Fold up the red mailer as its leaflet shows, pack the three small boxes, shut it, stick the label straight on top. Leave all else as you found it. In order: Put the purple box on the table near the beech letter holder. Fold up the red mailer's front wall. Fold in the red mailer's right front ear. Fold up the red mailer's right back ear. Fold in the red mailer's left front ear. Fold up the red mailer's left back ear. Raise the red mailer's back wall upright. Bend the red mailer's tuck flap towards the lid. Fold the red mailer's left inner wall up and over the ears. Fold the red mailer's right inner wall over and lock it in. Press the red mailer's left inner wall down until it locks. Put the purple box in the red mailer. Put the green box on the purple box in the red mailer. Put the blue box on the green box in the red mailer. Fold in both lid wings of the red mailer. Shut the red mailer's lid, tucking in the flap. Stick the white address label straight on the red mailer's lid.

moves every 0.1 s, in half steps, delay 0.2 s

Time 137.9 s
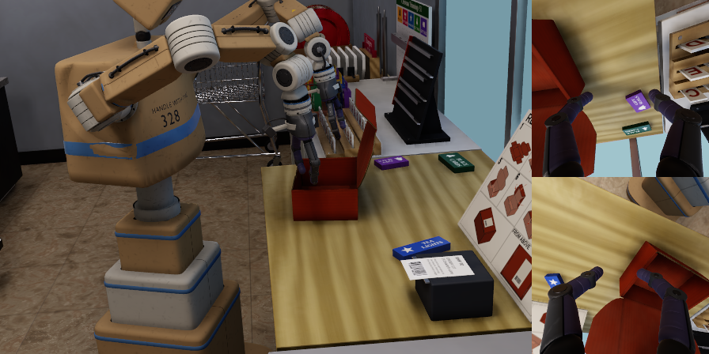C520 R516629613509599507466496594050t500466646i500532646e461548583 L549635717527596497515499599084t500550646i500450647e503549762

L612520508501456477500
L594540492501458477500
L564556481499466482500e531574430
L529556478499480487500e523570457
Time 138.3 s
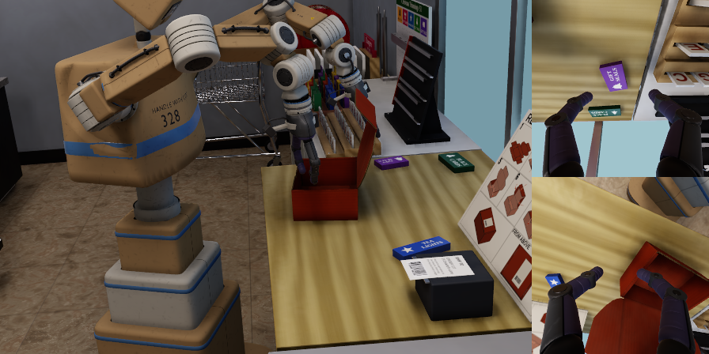C520 R516629612509599507466496594050t500466646i500532646e461548583 L572640721539592508483499598084t500551646i500450647e508557752

L502544485499490493500
L492522491
hold
hold
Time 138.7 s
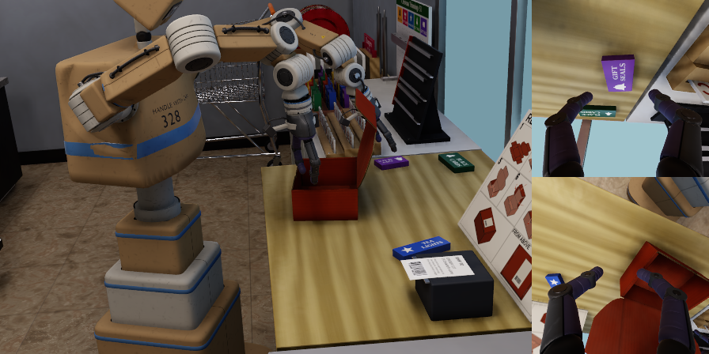C520 R516629613509599507466496594050t500466646i500532646e461548583 L576650718543589512472500596084t500551646i500450647e511567747

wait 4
L496494498
R497496500
hold
hold
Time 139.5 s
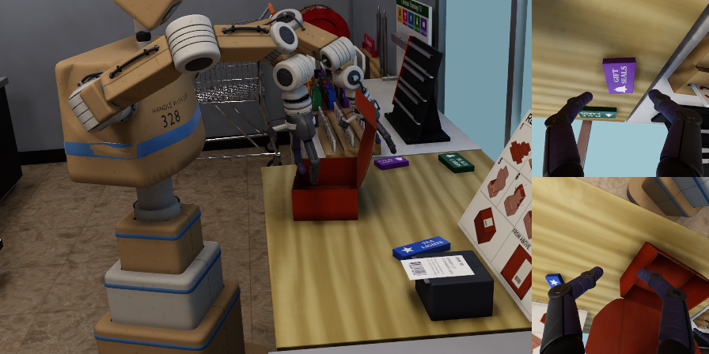C520 R516629612509599507466496594050t500466646i500532646e461548583 L576649718543589512473501596084t500551646i500450647e511566747

hold
L503510503t500494500i500505500
L508524503
L511542503500498500500
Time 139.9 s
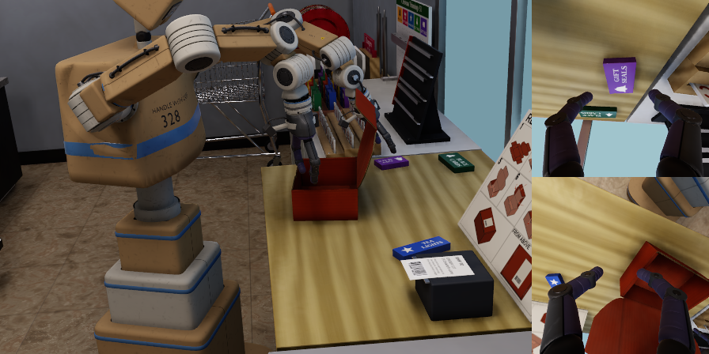C520 R516629612509599507466496594050t500466646i500532646e461548583 L576650718543589512473501596082t500549646i500451647e511567747

L513550505i500505500
L508544503t500488499i500521498
R496498501 L501528501t500499500i500501500
L497512500t500502500
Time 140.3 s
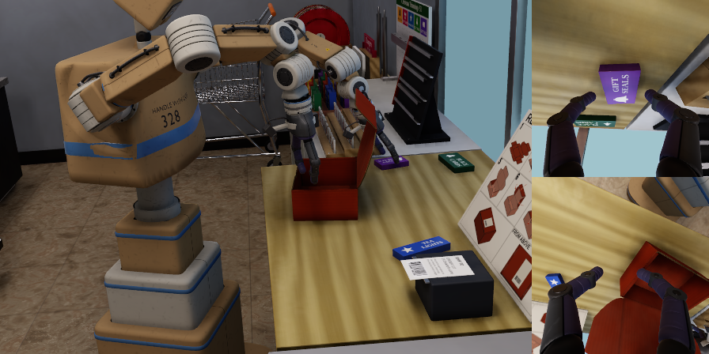C520 R516629612509599507466496594050t500466646i500532646e461548583 L579660719543590512472500596066t500542646i500460647e512574744

hold
hold
hold
Lt500494500i500506500
